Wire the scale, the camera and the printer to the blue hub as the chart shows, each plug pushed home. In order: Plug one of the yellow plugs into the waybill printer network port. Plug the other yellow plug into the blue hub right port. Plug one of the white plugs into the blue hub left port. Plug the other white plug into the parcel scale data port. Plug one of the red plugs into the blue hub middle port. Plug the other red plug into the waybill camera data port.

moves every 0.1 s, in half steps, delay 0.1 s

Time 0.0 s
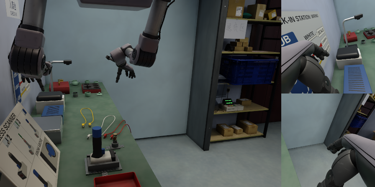C516 R473573608486595529558484580096t515488623i526605624m505606625r484606622l460602603e505524501 L364571540507589545566530431096t515512623i526395624m505394625r484394622l460398603e410523428

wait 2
Rr501490501l500498501
Rr504458494l505476507
Rr505437467l511447495
Rr503451447l512441467
Rr501480455l507464454
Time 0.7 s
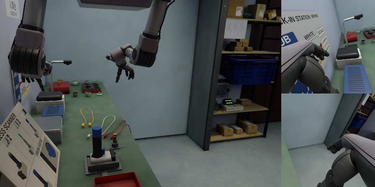C516 R473573608486595529558484580096t515488623i526605624m505606625r489542589l472547596e505524501 L364571540507589545566530431096t515512623i526395624m505394625r484394622l460398603e410523428

Rr500498478l501491467
Rr500500493l499502486
Rl500501494
R500498500t500504501i500497501m500496500r500500499 L502490498
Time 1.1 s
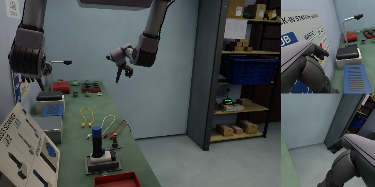C516 R473573608486595529558484580096t515488623i526605624m505606625r489540567l473538562e505524501 L364571540507589545566530431096t515512623i526395624m505394625r484394622l460398603e410523428

R500496500t500507501i499493501m500493500 L507476495
R500496500t500509501i499490501m500490500 L512456490
Rt500510500i499490500m500490500 L519434483502498500500
Rt500510500i499491500m500489500 L523422478
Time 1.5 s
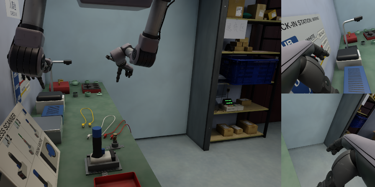C516 R473572608486595529558484580085t515496624i525596626m505597625r489540566l473538560e505524501 L366563538506589545567530432096t515512623i526395624m505394625r484394622l460398603e411522424

Rt500510500i499490500m500489500 L526420475
Rt500511500i499490500m500489500 L524422474500498498500
Rt500511500i499490500m500490500 L522428474502498498500
Rt500511500i499490500m500490500 L517444479
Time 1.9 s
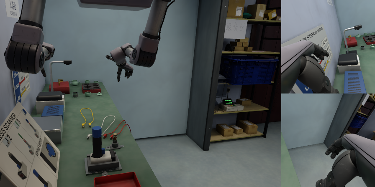C516 R473572608486595529558484580055t515512624i524581626m505582625r489540566l473538560e505524501 L372544532506588546568530433096t515512623i526395624m505394625r484394622l460398603e414519417

Rt500510500i499490500m500489500 L512462484
Rt500510500i499489500m500489500 L505480493
Rt500509500i499494500m500495500 L502494498
Rt500503500i499494500m500495500
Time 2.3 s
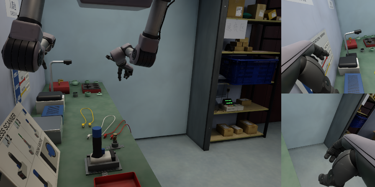C516 R473572608486595529558484580030t515524624i522569626m505569625r489540566l473538560e505524501 L373539530506588546568530433096t515512623i526395624m505394625r484394622l460398603e414518415

Rt500503500
Rt500502499i500496499m500498499
Rt500501500i500500499m500499500
R505498503504502499500t500501500i500500499m500499500
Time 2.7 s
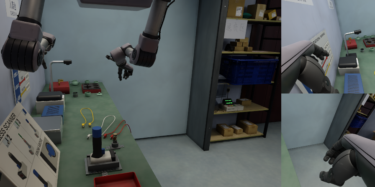C516 R473572608486595529558484580024t515527624i522565625m505566625r489540566l473538560e505524501 L373539530506588546568530433096t515512623i526395624m505394625r484394622l460398603e414518415

R512494508508504501500t500508498i500497499m500496499r500500498l500500498
R518490513514508502500t501514496i499493498m500493497r500500497l500500497
R525486518520510501500t500499500i500502500m500500501r500500501l500500501
R532480521524512500500t499494502i500504501m500504501r500500502l500500502
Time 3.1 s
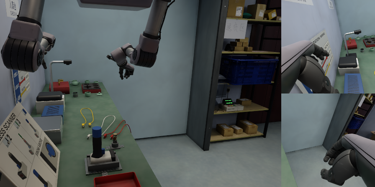C516 R476571611487592537561478576010t516536622i522561624m505561623r489540564l473538558e506524500 L373539530507588546568530433096t515512623i526395624m505394625r484394622l460398603e414518415

R537474524531512501500
R537468526537510504500t500497501m500502500
R537462524539508506500
R537454524543506505500
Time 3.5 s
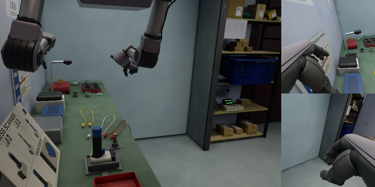C516 R484564617489580559567462564023t515528624i522566625m505566625r489540566l473538560e508525497 L373539530507588546568530433096t515512623i526395624m505394625r484394622l460398603e414518415

R534448521546500507500
R527446514546492509500
R520444509546486509500
R509444505542480509500
